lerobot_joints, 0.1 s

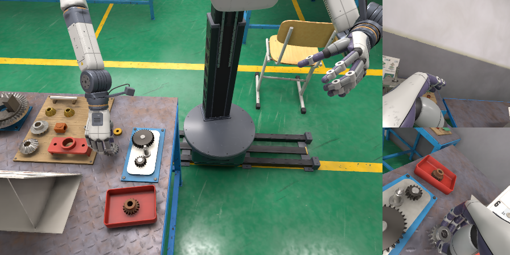R joints 48 84 -89 93 44 -19 53, 460 -530 814, 0 0 -100, 99 -13 0, 24, tips 15 27 124, 22 67 126, 3 66 125, -12 61 121, -28 63 110. L joints 41 22 -28 107 -123 48 -132, 603 -6 1183, 9 -89 -44, -93 8 -36, 96, tips 15 12 123, 21 -106 124, 4 -106 125, -13 -107 122, -28 -104 102. Torso joints 754. Base. Camera 1004 -337 1547, -62 10 -78, 15 99 0
{"right_j1.pos": 48.5, "right_j2.pos": 84.0, "right_j3.pos": -89.0, "right_j4.pos": 93.1, "right_j5.pos": 43.7, "right_j6.pos": -18.7, "right_j7.pos": 52.8, "right_grip.pos": 25, "right_thumb_x.pos": 14.7, "right_thumb_y.pos": 27.5, "right_thumb_z.pos": 123.9, "right_index_x.pos": 21.6, "right_index_y.pos": 67.0, "right_index_z.pos": 125.6, "right_middle_x.pos": 3.2, "right_middle_y.pos": 66.0, "right_middle_z.pos": 125.2, "right_ring_x.pos": -12.4, "right_ring_y.pos": 60.5, "right_ring_z.pos": 121.3, "right_little_x.pos": -27.7, "right_little_y.pos": 62.9, "right_little_z.pos": 109.6, "left_j1.pos": 41.4, "left_j2.pos": 22.3, "left_j3.pos": -27.7, "left_j4.pos": 106.8, "left_j5.pos": -123.3, "left_j6.pos": 47.9, "left_j7.pos": -131.9, "left_grip.pos": 100, "left_thumb_x.pos": 15.0, "left_thumb_y.pos": 12.0, "left_thumb_z.pos": 123.1, "left_index_x.pos": 21.1, "left_index_y.pos": -105.6, "left_index_z.pos": 124.2, "left_middle_x.pos": 4.0, "left_middle_y.pos": -106.2, "left_middle_z.pos": 125.3, "left_ring_x.pos": -12.6, "left_ring_y.pos": -106.9, "left_ring_z.pos": 121.5, "left_little_x.pos": -28.1, "left_little_y.pos": -104.4, "left_little_z.pos": 102.2, "t1.pos": 753.8, "forward.pos": 0.0, "left.pos": 0.0, "turn_left.pos": 0.0}

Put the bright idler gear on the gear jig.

{"right_j1.pos": 51.8, "right_j2.pos": 87.9, "right_j3.pos": -87.4, "right_j4.pos": 97.7, "right_j5.pos": 51.9, "right_j6.pos": -22.7, "right_j7.pos": 45.0, "right_grip.pos": 10, "right_thumb_x.pos": 18.1, "right_thumb_y.pos": 53.2, "right_thumb_z.pos": 114.3, "right_index_x.pos": 20.4, "right_index_y.pos": 50.0, "right_index_z.pos": 120.4, "right_middle_x.pos": 3.9, "right_middle_y.pos": 57.0, "right_middle_z.pos": 122.1, "right_ring_x.pos": -12.5, "right_ring_y.pos": 61.3, "right_ring_z.pos": 121.3, "right_little_x.pos": -27.6, "right_little_y.pos": 63.5, "right_little_z.pos": 109.6, "left_j1.pos": 41.4, "left_j2.pos": 22.3, "left_j3.pos": -27.7, "left_j4.pos": 106.8, "left_j5.pos": -123.3, "left_j6.pos": 47.9, "left_j7.pos": -132.0, "left_grip.pos": 100, "left_thumb_x.pos": 15.0, "left_thumb_y.pos": 12.0, "left_thumb_z.pos": 123.1, "left_index_x.pos": 21.1, "left_index_y.pos": -105.6, "left_index_z.pos": 124.2, "left_middle_x.pos": 4.0, "left_middle_y.pos": -106.2, "left_middle_z.pos": 125.3, "left_ring_x.pos": -12.6, "left_ring_y.pos": -106.9, "left_ring_z.pos": 121.5, "left_little_x.pos": -28.1, "left_little_y.pos": -104.4, "left_little_z.pos": 102.2, "t1.pos": 753.9, "forward.pos": 0.0, "left.pos": 0.2, "turn_left.pos": 0.0}
